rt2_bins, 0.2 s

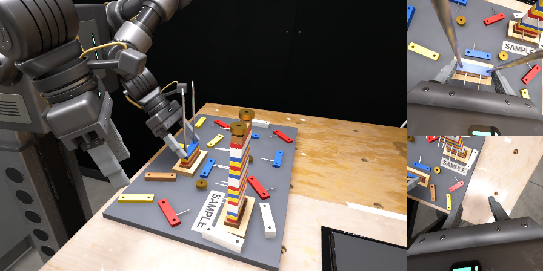R 425 -347 218, 27 13 -95, 44 -90 0, 60. L 441 -42 76, 62 -9 -78, -14 -99 0, 79. Base. Camera 612 -628 436, -19 86 -48, 98 21 -1

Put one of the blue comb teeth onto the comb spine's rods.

0 128 128 128 128 128 128 117 128 128 128 128 128 128 37 128 128 128
